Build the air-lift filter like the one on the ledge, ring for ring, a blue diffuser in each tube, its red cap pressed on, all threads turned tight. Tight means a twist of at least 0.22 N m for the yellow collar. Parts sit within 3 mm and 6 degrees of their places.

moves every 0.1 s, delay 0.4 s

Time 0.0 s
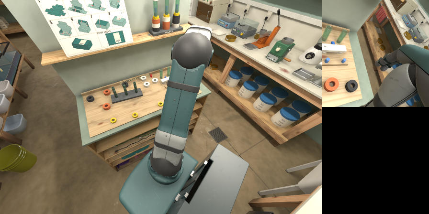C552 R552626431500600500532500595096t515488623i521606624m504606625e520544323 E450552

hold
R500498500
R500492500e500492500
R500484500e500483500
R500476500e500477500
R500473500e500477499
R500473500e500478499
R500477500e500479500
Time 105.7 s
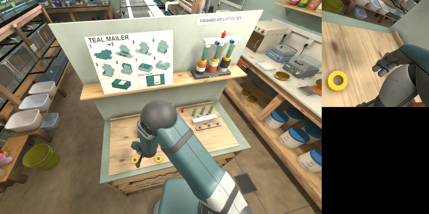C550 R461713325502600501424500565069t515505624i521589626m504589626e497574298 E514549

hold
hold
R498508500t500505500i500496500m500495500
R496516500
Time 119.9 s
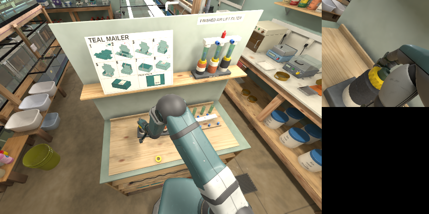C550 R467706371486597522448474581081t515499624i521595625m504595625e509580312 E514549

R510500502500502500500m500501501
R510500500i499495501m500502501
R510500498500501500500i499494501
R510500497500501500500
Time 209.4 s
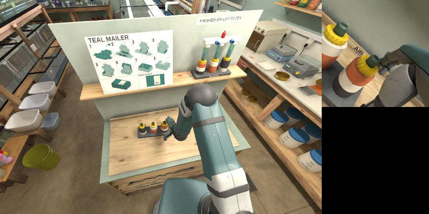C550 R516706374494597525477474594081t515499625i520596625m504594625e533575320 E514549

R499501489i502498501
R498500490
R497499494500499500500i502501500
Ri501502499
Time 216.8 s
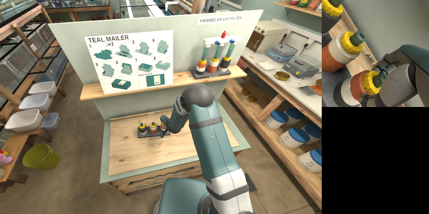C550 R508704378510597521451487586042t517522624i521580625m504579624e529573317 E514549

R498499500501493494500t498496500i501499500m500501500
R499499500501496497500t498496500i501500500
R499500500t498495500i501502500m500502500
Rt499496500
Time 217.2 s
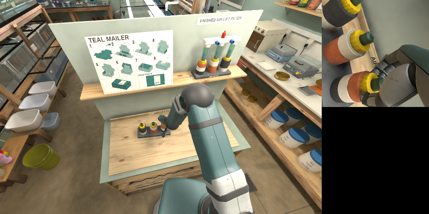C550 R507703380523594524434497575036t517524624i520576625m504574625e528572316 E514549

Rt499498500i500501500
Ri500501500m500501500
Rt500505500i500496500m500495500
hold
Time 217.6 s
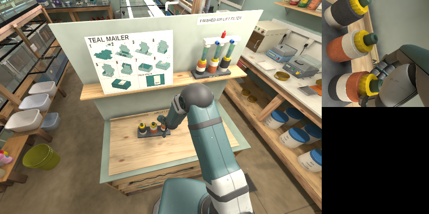C550 R507703380526593527429499571043t515518624i521576625m504576625e527572316 E514549

Rt500505500i500495500
Rt500499500i500495500m501500500
Rt500507499m501498499
Rt501517497i500491498m501495498
Rt502525494i500486497m500492498
hold
Ri499485497m500491498
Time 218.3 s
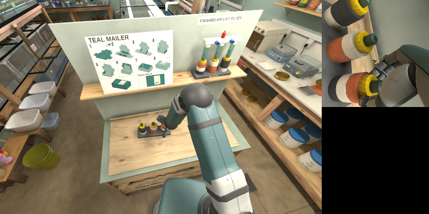C550 R507703380526593527429499571039t515519624i521574626m504573625e527572316 E514549

Rt502520495i499487497m500492498
R500500500497503502500t502522495i499486497m500491498
R501500501493510506500t501516497i500490498m500494499
R501499502490517511500t502519496i500488498m501493498
R502499502490522514500t503521495i499487497m501492498
R503499502491524516500t504524494i499486497m501491498
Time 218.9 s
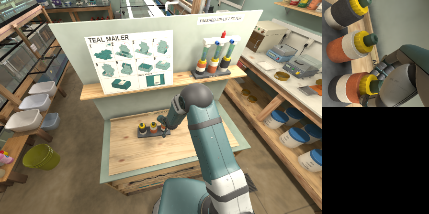C550 R507703380526593527429499571036t515521624i521573625m504572625e527572316 E514549

R504499502492526517500t505524494
R504500501493527518500t506524494
R504500501494528519500
R504500500496527519500
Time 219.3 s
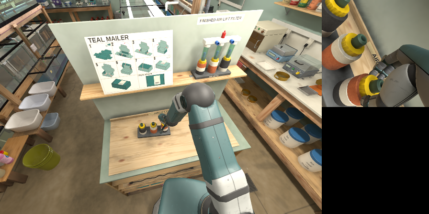C550 R506703380514599509449499586036t513521624i521572625m504572625e528571316 E514549

R504500499498525519500
R504501499500523518500t509523494i499486496
R504502498501521517500
R503502498501515513500t512524493m499491498
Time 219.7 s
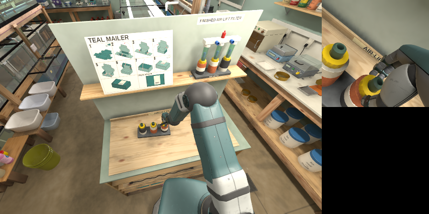C550 R507703380490599499485500599036t512521624i521572626m504572625e530571317 E514549

R502502499500508507500
hold
Rt514524494
hold
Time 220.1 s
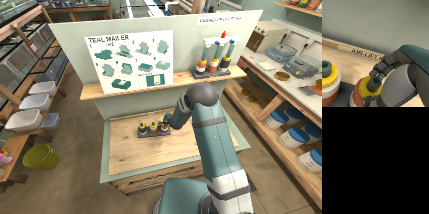C550 R507702380465593507517499598036t510521624i522572625m505573625e532572318 E514549

Rt508512498i499493499m499496500
Rt499500500i500501500m500500501
Rt500498500i500502500m500502500
Rt500496500i500504500m500504500
Rm500504500
Ri500503500
Rm500504501
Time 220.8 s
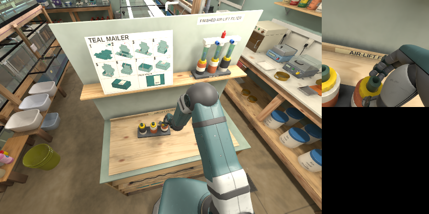C550 R507702380464593508519499598038t509520624i522573626m505573624e532572318 E514549

Rt500499500
R500501500499496496500m499504501
R499501501498488490500m499505502
R497501501498481484500
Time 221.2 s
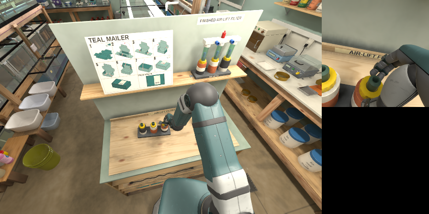C550 R507703380463593508520500598044t510517624i522577626m506575624e532573318 E514549

R496500501499476481500m500505502
R495500501501473480500t501499500m500502501
R495499500503471480500t503499500m500498500
R496500499505471480500t504500501
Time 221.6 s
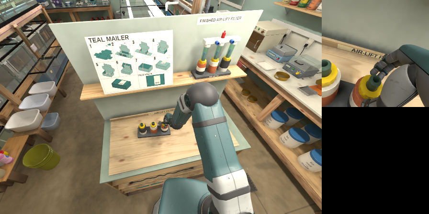C550 R507703380475597502506500600046t510516624i522577626m505577625e532572318 E514549

R497500498507472481500
R497501497508475484500t503501501m499499500
R497501497508478486500t502500500
R498501498507484489500
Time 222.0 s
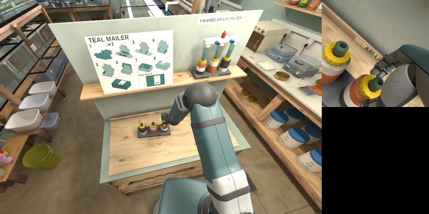C550 R507703380504600501466500594047t512516624i522577626m505578626e530571317 E514549

R499500499504492495500
hold
hold
Rt500505500i499495500m500494500
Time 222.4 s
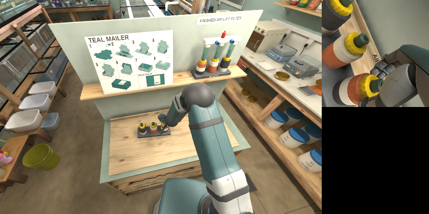C550 R507703380520597515440500580046t515516625i522577626m504578626e528571316 E514549

hold
Rt500505500i500494500m500494500
Rt500501500i500494500m500500499
Rt501508499i500495499m500497499
Rt501517496i500490497m500494498
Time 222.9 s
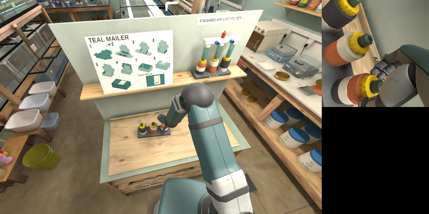C550 R507703380522596518437500578042t515518625i521575626m504575626e528571316 E514549

Rt502525494i499485496m500491498
R501500500
R501500500499501500500i499484496m501490497
R502499501497506504500t502523494
R502499502494513508500
R503499502493518511500
R504499502493520513500
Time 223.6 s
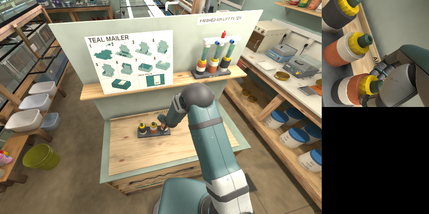C550 R506703380522596518437500578036t515521624i521572625m504573625e528571316 E514549

R505499502493523514500t507524494
R506499502494524516500
R507499502496525516500t513524494
R507499501497525517500
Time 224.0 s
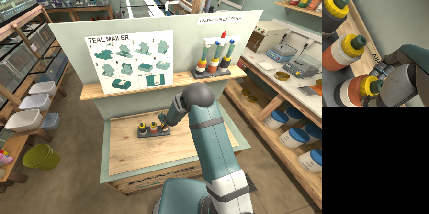C550 R506703380514599509450500586036t511521624i521571625m504573625e528571316 E514549

R507500500498524517500t516524494m499489498
R507500500499522517500
R507501499500520516500t520524494m499490498
R507502499501517514500t521525494
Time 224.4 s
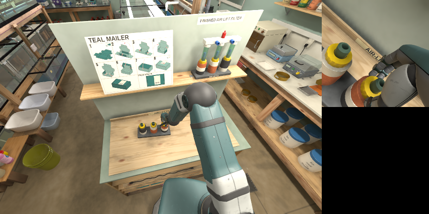C550 R506703380490600499484499599035t506522624i522570625m505573625e531571317 E514549

R507502498500511509500
hold
R505502499t512523493m498489498
hold
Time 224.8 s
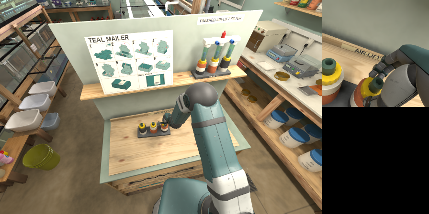C550 R507702380468595506513499599035t512522624i522570625m505574625e532572318 E514549

hold
hold
hold
hold
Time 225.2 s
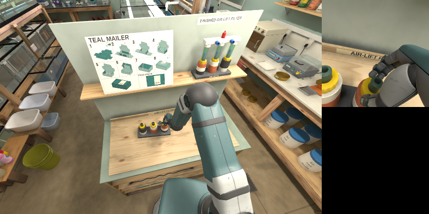C550 R507702380464593508519499598035t514522624i522570625m505574625e532572318 E514549

hold
hold
Rt505514497i499493498m499495499
Rt500501500i500499500m500499500
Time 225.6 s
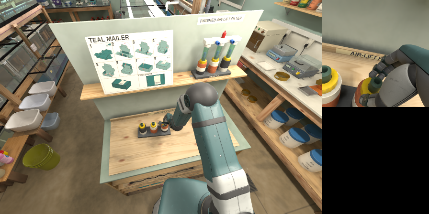C550 R507702381464593509519498598035t516522624i522570625m505573625e532573318 E514549

Rt499498500i500502500m500502500
Rt500496500i500504500m500504501
Rt499491500i500510500m500510501
Rt499491500i499511500m499512501
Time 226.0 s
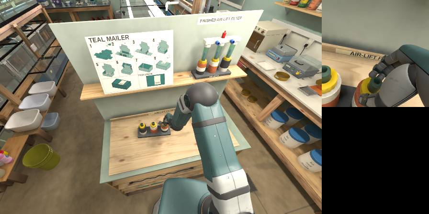C550 R507702381464593509519498598035t517521624i522570625m505572624e532573318 E514549

Rt499494500i499508500m499512501
Rt499499500i499502500m499501500
Ri500499500m500497500
hold
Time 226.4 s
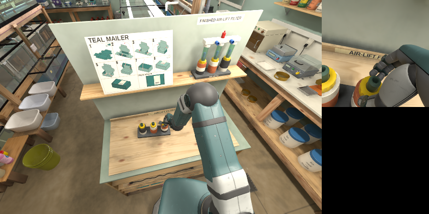C550 R507702380463593508520499598043t517517625i522575625m505575624e532572318 E514549

R500494500
R500482500
R509478500500501499500
R528486502500502497500
